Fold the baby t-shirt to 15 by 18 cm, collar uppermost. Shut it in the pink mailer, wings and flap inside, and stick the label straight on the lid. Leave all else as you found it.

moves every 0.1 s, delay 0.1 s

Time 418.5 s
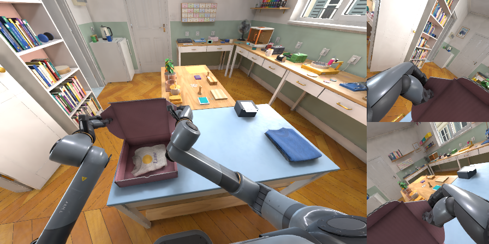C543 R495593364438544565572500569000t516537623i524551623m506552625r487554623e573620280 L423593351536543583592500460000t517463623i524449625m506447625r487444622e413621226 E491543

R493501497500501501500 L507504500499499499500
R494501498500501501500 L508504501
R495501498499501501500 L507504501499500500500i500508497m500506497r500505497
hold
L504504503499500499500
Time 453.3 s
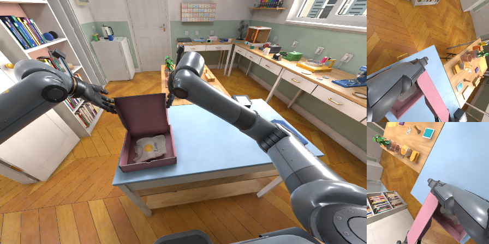C543 R475568370406525523533582546028t558603574i533643596m506652602r478644597e580581313 L440568363580526554548418469028t558397574i533357596m506347601r478356597e380565250 E491543

R501505488 L504506489e496497486
R501505488r500499501 L504506489e497498488
R501506488 L504507489m500502503r500504504
R501507489m500499501 L504507489
R501507489e500513493 L504507490
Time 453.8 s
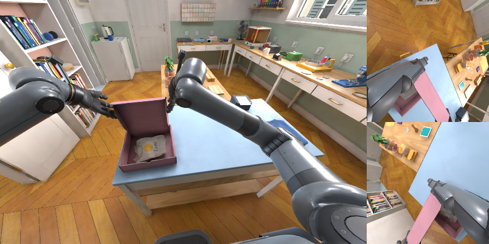C543 R476570363406525523533582546028t558603574i533643596m506653602r478644597e582583311 L441570357580526554548418469028t558397574i533357596m506348602r478357599e378562244 E491543

R501507489e498517492 L504507490r500501501
R501507490e498517492 L504507490m500501501
R501507491e497515493 L504507491r500501500
R501506491e497514493 L503506492r500500499
R501506492e497514492 L502506493
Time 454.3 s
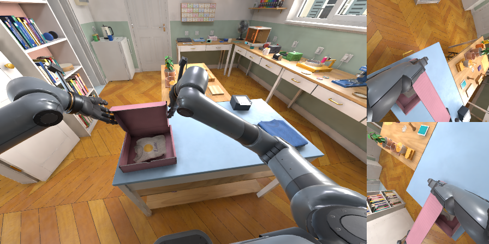C543 R477574358406525522533582546028t558603574i533643596m506653602r478644597e582590307 L442574352580525554547418469028t558397574i533357596m506347602r478357599e377561238 E491543

R501505492m500499500e496514492 L502506493r500501501
R501505493e496513493 L502506493
R501505494m500499501r500500501e496513493 L502505494r500499500
R500505495m500498502r500501499e495512493 L502504495r500498498
R500504496e496510494 L501503496
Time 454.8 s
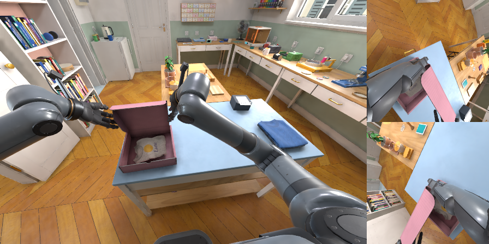C543 R477577354406525522533582546029t558603574i533643596m506654600r478644598e580597304 L443577348581525554547417468029t558397574i533357596m506347601r478357598e377560234 E491543

Rm500498503r500502498
Rr500502497
hold
hold
R502499502499500501500m500498503e497504498 L498499502
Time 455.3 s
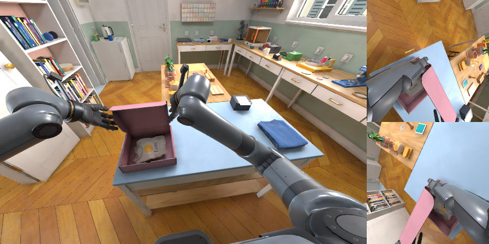C543 R477577354406525522533582546029t558603574i533643596m506654600r478642600e579599302 L443577347581525554546417468029t558397574i533357596m506347601r478356597e377559232 E491543

R504498504e495506497 L496497503499500499500m500502501
R505497505m500497503e494505498 L494496504498500499500
R507496506498500500500m500499501e494504499 L493495504
R508495507m500499501 L492495504498500500500m500503503
R509495508498500500500m500499501 L490495505498500500500
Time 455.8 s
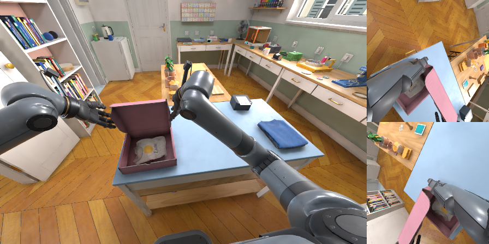C543 R480576356406526522533583544028t558603574i533643596m506653602r478642600e576601301 L440575349581525553546416470028t558397574i533357596m506348601r478356597e377559233 E491543

R510495509497500500500 L488495504497500499500
R512496510497500500500 L486495504496500499500m500502502
R513496510496500500500 L486496504496500499500m500499500
R512496510495500499500m500501499 L488497505496500499500m500497498
R510495510495500499500 L490496508496500499500
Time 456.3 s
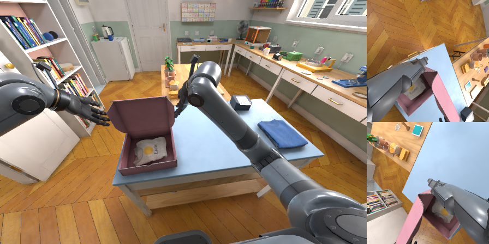C543 R486573361406527520533586539028t558603574i533643596m506651603r478642600e577599303 L433573351581528551545414476027t558397574i533357596m506349603r478356597e377559235 E491543

R507496511495500499500 L492495510495500499500
R504496512495500499500m500501499 L494495511495500499500
R502495512495500499500 L495495512495500500500
R500494513495500499500e499484510 L496496512495500500500
R498495513496500499500e499483511 L497496512496500499500
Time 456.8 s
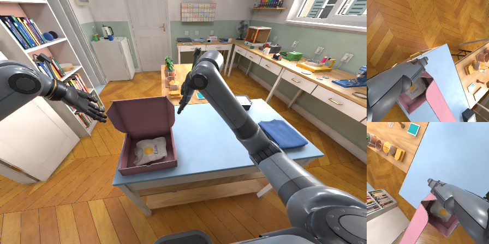C543 R489571367406530517534589531028t558603574i533643596m506653601r478642600e576595306 L429571357582531549544411484029t558397574i533357596m506347602r478356597e378560244 E491543

R498496513496500499500 L498496511496500499500
R497496512496500499500 L499496511496500499500
R496495511497500499500 L500496510497500500500
R495497508498500499500 L501496508498500500500
R497498504 L501497505
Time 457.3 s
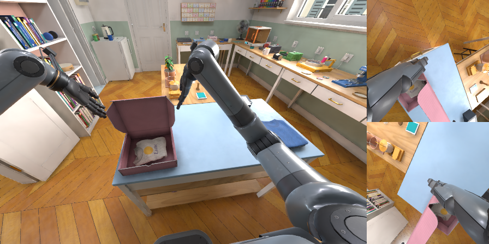C543 R487569374407533515536590524028t558603574i533643596m506653601r478642600e573587311 L428569363582534546543410490029t558397574i533357596m506347602r478356597e381561253 E491543

hold
L500500499500500500500
hold
R500500501 L500500500
R500500502 L500500502 B499500500
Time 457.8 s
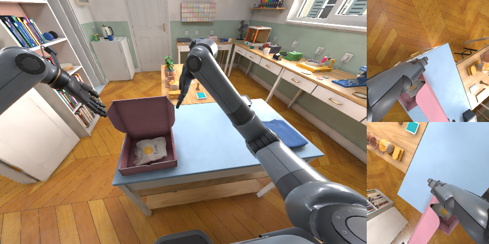C543 R487568375407534515536590524028t558603574i533643596m506653601r478642600e572586312 L428568364582534546542410491029t558397574i533357596m506347602r478356597e381561255 E491543

R500500504 L500500504 B497500500
R499500505 L500500505 B494500500
R499499506 L499499507 B492500500
R499499508 L498499509 B490500500
R498499511 L498499511 B489500500
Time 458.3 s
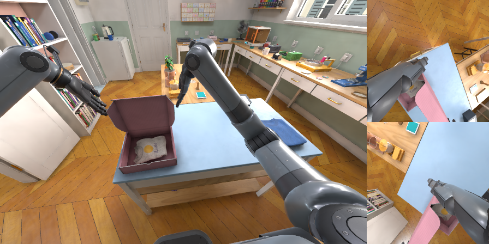C543 R486568378407534515536590524028t558603574i533643596m506653601r478642600e571585313 L428568367582534546542410491029t558397574i533357596m506347602r478356597e382562258 E491543

R498500513 L499501512 B487500500
R498500514 L498500514 B486500500
R498499514 L498500514 B485500500
R498499514 L498499514 B485500500
R498500515 L498500515 B484500500
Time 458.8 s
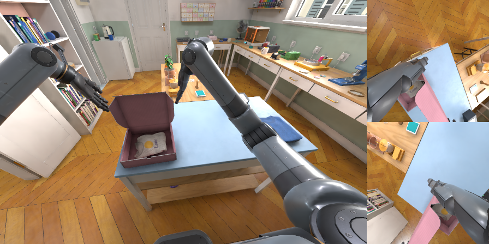C543 R485568385407533514536590524028t558603574i533643596m506653601r478642600e568582316 L427568374582534546542410491029t558397574i533357596m506347602r478356597e385562265 E491543

R498501515 L498500516 B484500500
R498500514 L498500515 B485500500
R498499513 L498499513 B487500500
R498500513 L498500512 B488500500
R498500511 L499501511 B489500500
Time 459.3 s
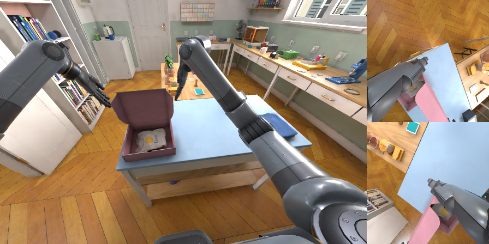C543 R484568393407533514536590524028t558603574i533643596m506653601r478642600e564578318 L425568382582534546543410491029t558397574i533357596m506347602r478356597e389562272 E491543

R498500509 L499500509 B490500500
R499499507 L499499506 B493500500
R500500505 L499499504 B495500500
L500501504
hold
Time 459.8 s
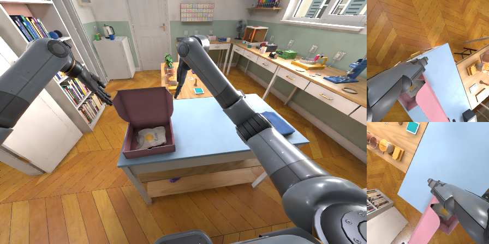C543 R483568397407534514536590524028t558603574i533643596m506653601r478642600e562575318 L425568386582534546543410491029t558397574i533357596m506347602r478356597e392561275 E491543

L500500500500500499500
hold
hold
hold
hold
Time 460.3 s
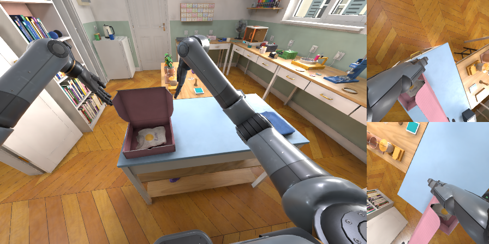C543 R483568397407533515536590524028t558603574i533643596m506653601r478642600e562575318 L425568386582533546542410491029t558397574i533357596m506347602r478356597e392562275 E491543

Li499504505
Li499506507
Li499506507
Li499507507
Li499508507
Li499509508
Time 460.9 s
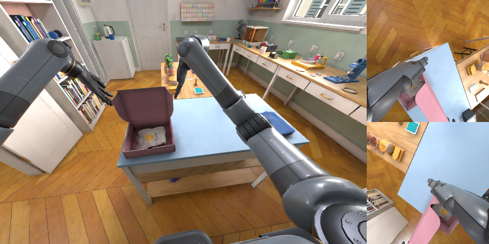C543 R483568397407533515536590524028t558603574i533643596m506653601r478642600e562575318 L425568386582533546542410491025t558397574i532364604m506347602r478356597e392562275 E491543

Li499508507
Li499508506
Li499508505
hold
hold
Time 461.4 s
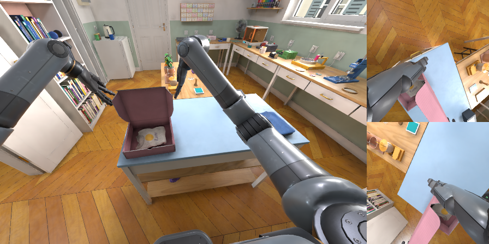C543 R483568397407533515536590524028t558603574i533643596m506653601r478642600e562575318 L425568386582533546542410491019t558397574i531377615m506347602r478356597e392562275 E491543

Ri499494507
Ri499495507
Ri499495506
Ri499493507
Ri499491508
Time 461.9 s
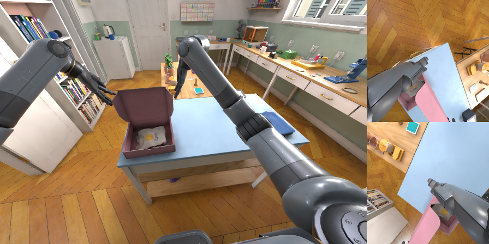C543 R483568397407533515536590524026t558603574i533637603m506653601r478642600e562575318 L425568386582533546542410491017t558397574i531380616m506347602r478356597e392562275 E491543

Ri499491508
Ri499491507
Ri499490507
hold
hold
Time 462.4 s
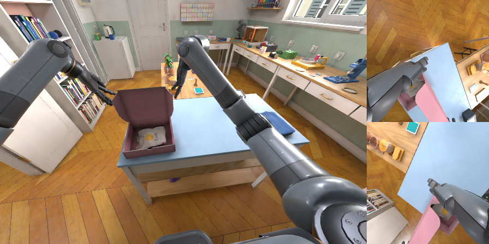C543 R483568397407533515536590524018t558603574i531622615m506653601r478642600e562575318 L425568386582533546542410491017t558397574i531380616m506347602r478356597e392562275 E491543

R498500500 L502499501
R497500500 L503499501
R496500500 L504500501
R495500500 L505500502
R494500500 L505499502
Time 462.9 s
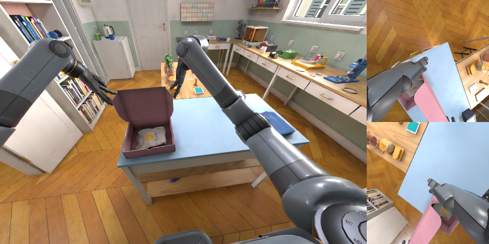C543 R482569397407533515536590524017t558603574i531620617m506653601r478642600e561574318 L426568386582533546542410491017t558397574i531380616m506347602r478356597e393562276 E491543

R494500499 L505499502
R494500499 L506500501
R494500498 L507500501
R494500498 L507500501
R493500497 L507500501
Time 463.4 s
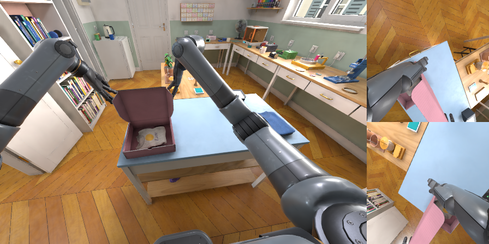C543 R479569396407534515536590524017t558603574i531620617m506653601r478643599e559574318 L429568387582534546542410491017t558397574i531380616m506347602r478355596e394562277 E491543

R493500497 L508500500
R493500497 L508500499
R493500497 L507501499
R493501497 L507501500
R494501498 L506501500
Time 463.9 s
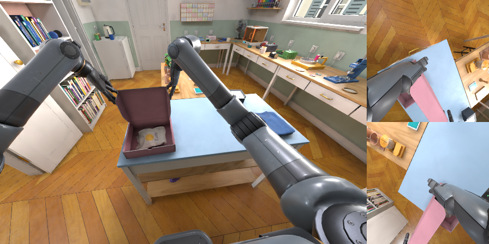C543 R475569395407534514537590524017t558603574i531620617m506653601r478644598e557574318 L433568387582534546543410491017t558397574i531380616m506347602r478355595e394562277 E491543

R495501498 L506500500
R495501499 L505501500
R495501499 L504501501
L503501501
hold
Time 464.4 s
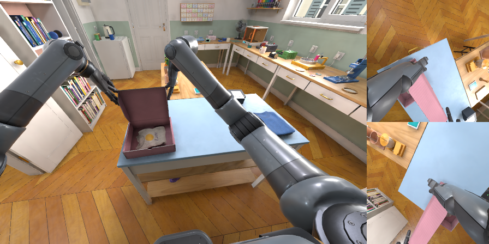C543 R473569394407534515537590524017t558603574i531620617m506653601r478644597e556574318 L435568387582534546543410491017t558397574i531380616m506347601r478354595e395563278 E491543

hold
hold
R499502497 L501501498
R500503495 L502502495
R500503494 L502503494501500499500
R500503493501500501500 L502503493
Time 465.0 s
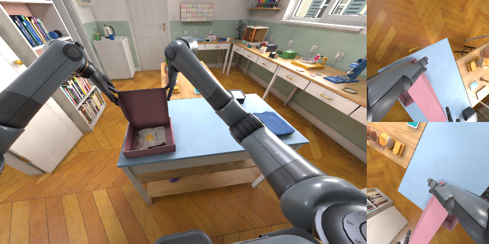C543 R473569393407534515537590524017t558603574i531620617m506653601r478644597e556575318 L435569386582534546543410491017t558397574i531380616m506347601r478354595e394563277 E491543

R501505492 L502504492501500499500
R501505491501500502500 L502504492
R501505490501500502500 L502505491502499499500
R501505490502500502500 L503505490
R501506490 L502506490502500499500
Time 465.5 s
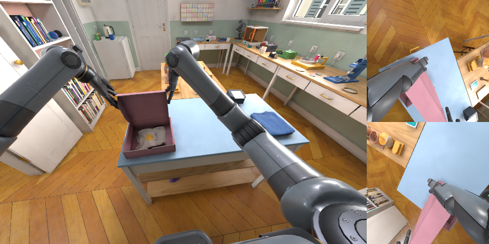C543 R474571388407534515537589526017t558603574i531620617m506653601r478645597e559580316 L436571381582533547543411489017t558397574i531380616m506347601r478354595e391565272 E491543

R501507489502500501500 L502506490503500499500
R502507489503500501500 L503506489503500500500
R502506488503500502500 L503506488503500500500
R502507487502500502500 L503506488503500499500
R502507488503500502500 L502506488503500499500
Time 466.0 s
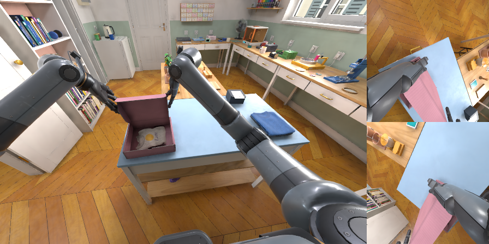C543 R475574382407532517536588531017t558603574i531620617m506653601r478645597e564586313 L438574375581532548544412484017t558397574i531380616m506347601r478354595e387567265 E491543

R502507488503500502500 L502506488504500500500e492501483
R502507488503500502500 L503507488504500500500e492501482
R501508488504500502500e511511492 L503507488504500500500
R501508488504500501500 L503507489504500500500
R502508489504500501500 L502507490504499500500
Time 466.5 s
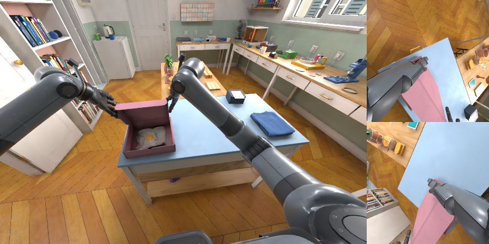C543 R476578376406529519534586537017t558603574i531620617m506653601r478645597e569593309 L439578368581529550545414477017t558397574i531380616m506347601r478354595e383568257 E491543

R502507490504500502500 L502508490503500500500
R501507490503500502500 L502507490504500500500
R501507490503500502500 L502506491504500499500
R501507491503500502500 L502507492503500499500
R501506492503500501500 L502507492503500500500
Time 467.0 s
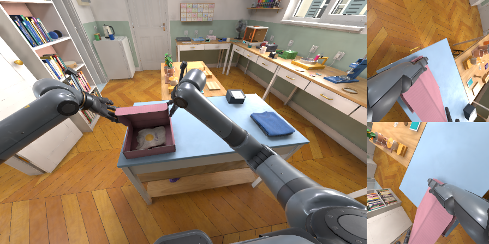C543 R477582370406526521533584543017t558603574i531620617m506653601r478645597e573598305 L440581363581526552546416471017t558397574i531380616m506347602r478355595e380569249 E491543

R501506493503500501500 L502506493503500500500
R501506493502500501500 L502505494503500500500
R501505494502500501500 L501504494
R500504495 L501504495502500499500
R500502498501500501500
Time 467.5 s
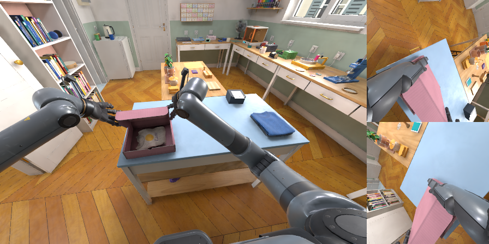C543 R478585366406525522532582548017t558603574i531620617m506653601r478645597e576602301 L440584360581525554547418467017t558397574i531380616m506347602r478355595e379570243 E491543

hold
hold
L501501500
R499501499
R500502498500500501500 L501502499501500500500i500500501
R500503497501500501500 L501503497i500502502
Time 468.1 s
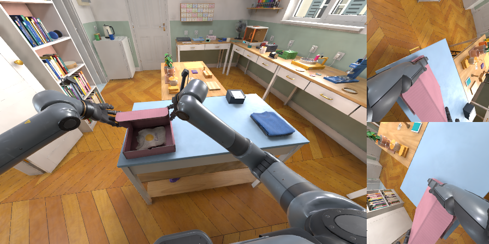C543 R478585366406524522532582548017t558603574i531620617m506653601r478645597e576603300 L441585359581524554546418466017t558397574i531380616m506347602r478355595e379570242 E491543

R500504495502500501500 L501504495502499500500i500500501
R500505494502500501500 L501505495503499500500
R500506494502500502500 L502506494503500499500
R500506494503500502500 L502506494503500500500e499499492
R501507494503500501500 L501507494503500500500e499499491
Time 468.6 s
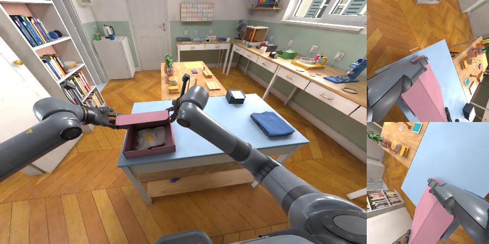C543 R478588363405522523531580551017t558603574i531620617m506653601r478645597e578605297 L441587356580522555547420463017t558397574i530381617m506347602r478355595e379571239 E491543

R501508494503500501500 L501508494503500500500e499501490
R501509493503500501500 L502509493503500500500
R501508493503500502500 L502509493504500500500
R501509493503500502500 L502508493504500500500
R501509493503500501500 L502509493503500499500
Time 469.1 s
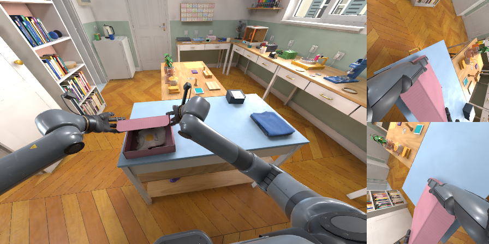C543 R479592360405520524530577556017t558603574i531620617m506653601r478645597e581609292 L442591353580520556549423458017t558397574i530381618m506347602r478355595e378571233 E491543

R501510493503500501500 L501509494503500499500
R500510493503500502500 L501510494503500500500
R500510493503500502500 L501510494504500500500
R501510493503500501500e501510485 L501510494504500500500
R501510494503500501500e498512484 L501510494503500500500
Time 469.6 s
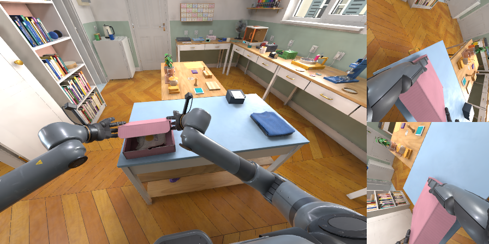C543 R480597356405517526529573561017t558603574i531620617m506653601r478645597e583613286 L442597349580517557549427453017t558397574i530381618m506347602r478355595e379575228 E491543

R501509495503500501500e497512483 L501509494503500500500
R501509495503500501500e500509485 L501509495503499500500
R501509495502501502500e502506488 L502509495503499500500
R501509495502501502500 L502509495503500500500
R500508496502500501500 L501508496
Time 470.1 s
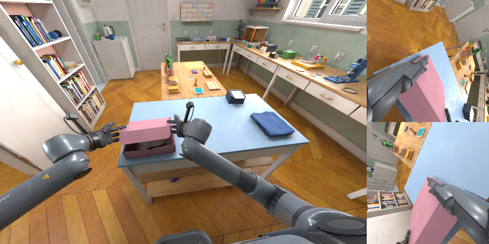C543 R481602353405514527529570565017t558603574i531620617m506653601r478645597e584618278 L443601346580514559550430449017t558397574i530381618m506347602r478355595e381581223 E491543

R500507496502500501500 L500508497502500499500
R500507497502500501500 L500507497502500499500
R500506497 L501506497502500500500
R500505498501500501500 L501505498
R500503499 L500503499
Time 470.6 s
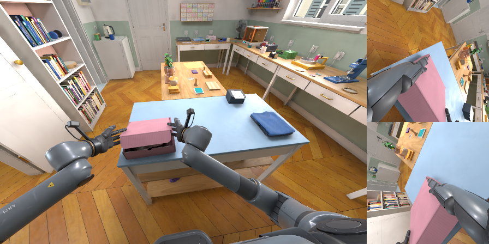C543 R481606351405513527528568568017t558603574i531620617m506653601r478645597e585620274 L443605344580513559550432446017t558397574i530381618m506347602r478355595e383585220 E491543

hold
hold
hold
L501501500500501500500
L501501500500502501500e497494501
R500500500 L500501499500502502500e497492502
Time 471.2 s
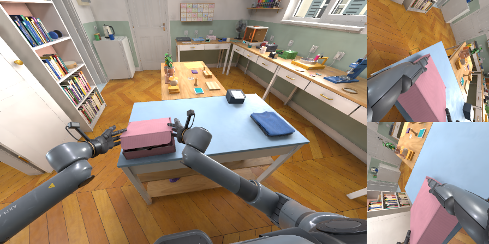C543 R481606351405512527528567568017t558603574i531620617m506653601r478645597e585620273 L443606344580513558550433446017t558397574i530381618m506347602r478355595e383585219 E491543

R501500500 L500501499500502502500i500498498e497493501
L500501499500502502500i500497498e498494502
L500501500500502502500i501493495e497492502
R501500500 L500501500500502502500e497492502
L500502499499502502500e498494502
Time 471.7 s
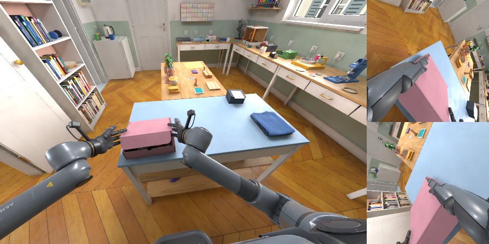C543 R481606351405512527528567568017t558603574i531620617m506653601r478645597e585620272 L443606344582517555551435444017t558397574i531381617m506347602r478355596e381581220 E491543

R501500501 L500502499499503502500i501493495e498493502
R502500501 L500502499500503503500
R502500501 L500503499500503503500i501493495
R502500501 L500502500499502503500
R503500501 L499502500499502503500i501493495
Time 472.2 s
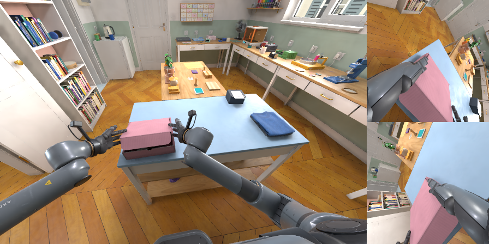C543 R482606352405512527528568568017t558603574i531620617m506653601r478644598e586620272 L443607343583521551552438441018t558397574i531378615m506347602r478356597e380578221 E491543

R503500501 L499502500499503503500i501493495
R503500500 L500501499499503503500
R503500500 L500500500499503503500i500497498
R504499501 Li500500499
R505497502 L499500500i500501500
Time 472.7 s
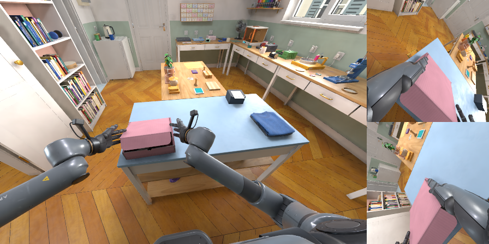C543 R484606352405512527528568568017t558603574i531620617m506653601r478644598e587619271 L443608343585527546552440439021t558397574i531373612m506347602r478356597e379573223 E491543

R507496501 Li500499499
R508495501
R509493502
R508492502 Li500499499
R507492501
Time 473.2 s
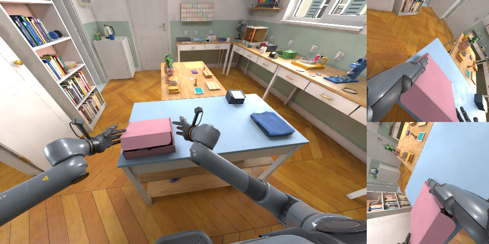C543 R488604353405512527528568568017t558603574i531620617m506653601r478644598e590618271 L443608343585527546552440439021t558397574i531373611m506347602r478356597e378573223 E491543

R507492501 Li500499498
R505493500501499498500
R503493499503498495500e508492510
R501492499505496491500
R499491498507494487500 Li500499499
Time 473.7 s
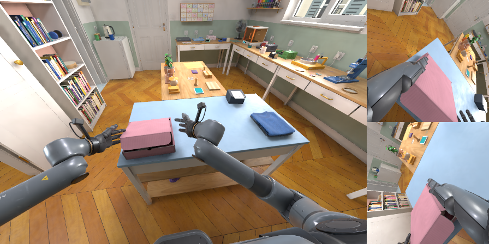C543 R491599353405516526530564571017t558603574i531620617m506653601r478644598e593615274 L443608343585527546552440439021t558397574i531372610m506347602r478356597e378572223 E491543

R498490497508494485500
R497490496508494484500 Li500499498
R496490496508493484500
R495491496507493484500
R494491496508494485500 Li500499499
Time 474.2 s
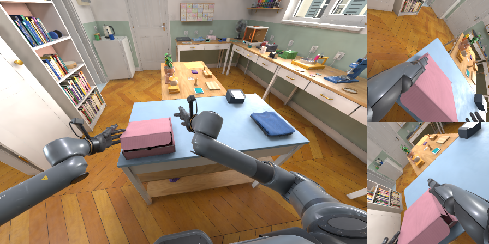C543 R490595351410540518536543583017t558603574i531620617m506653601r478644598e595607284 L443608343585527546552440439021t558397574i532372609m506347602r478356597e378572223 E491543

R493492495508494485500e498481521 Li500499498
R493492495508493485500
R493493495507493485500
R493495494507494485500
R492495495508494485500 Li500499499
